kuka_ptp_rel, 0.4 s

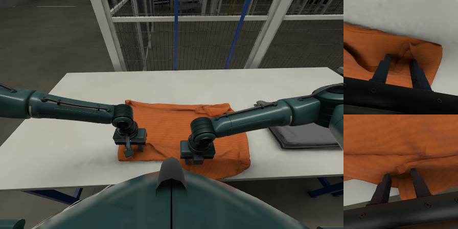R joints 79 31 -110 120 68 -73 -86, 320 -84 829, 0 1 -100, -1 -100 -1, 40. L joints 87 38 -117 112 76 -65 77, 377 152 822, -1 1 -100, 1 100 1, 38. Torso joints 414. Base. Head 0 48. Camera 108 0 1340, 67 0 -74, 0 -100 0

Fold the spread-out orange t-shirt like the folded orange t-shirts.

R: PTP_REL {A1 0.04, A2 0.24, A3 -0.04, A4 0.05, A5 -0.01, A6 0.06, A7 -0.19}
R: GRIP(23.7)
L: PTP_REL {A1 -0.04, A2 0.57, A3 0.00, A4 0.13, A5 -0.04, A6 0.35, A7 -0.48}
L: GRIP(24.8)
